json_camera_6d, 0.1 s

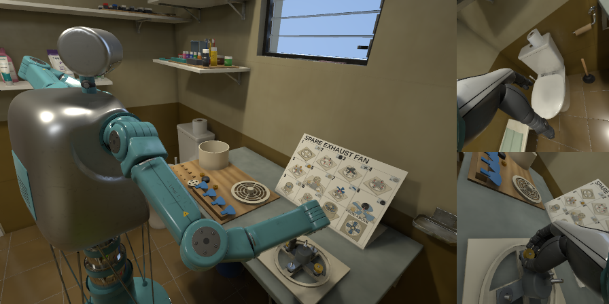R 200 296 762, -4 91 42, 14 -41 90, 22, tips 15 27 124, 23 65 125, 6 64 125. L -559 -111 1297, -4 91 42, -28 40 -87, 96, tips 15 12 123, 21 -106 124, 4 -106 125. Base. Camera 627, 4 -91 -42
{"right": {"position": [0.200, 0.296, 0.762], "rotation": [-0.990, -0.090, 0.108, 0.135, -0.409, 0.903], "gripper": 0.022, "thumb": [0.015, 0.027, 0.124], "index": [0.023, 0.065, 0.125], "middle": [0.006, 0.064, 0.125]}, "left": {"position": [-0.559, -0.111, 1.297], "rotation": [0.959, 0.151, -0.239, -0.280, 0.396, -0.875], "gripper": 0.096, "thumb": [0.015, 0.012, 0.123], "index": [0.021, -0.106, 0.124], "middle": [0.004, -0.106, 0.125]}, "base": [0.000, 0.000, 0.000]}

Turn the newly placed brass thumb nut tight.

{"right": {"position": [0.201, 0.295, 0.760], "rotation": [-0.998, -0.056, 0.028, 0.049, -0.423, 0.905], "gripper": 0.020, "thumb": [0.016, 0.028, 0.124], "index": [0.024, 0.065, 0.125], "middle": [0.006, 0.065, 0.125]}, "left": {"position": [-0.559, -0.111, 1.297], "rotation": [0.959, 0.151, -0.239, -0.280, 0.396, -0.874], "gripper": 0.096, "thumb": [0.015, 0.012, 0.123], "index": [0.021, -0.106, 0.124], "middle": [0.004, -0.106, 0.125]}, "base": [0.000, 0.000, 0.000]}
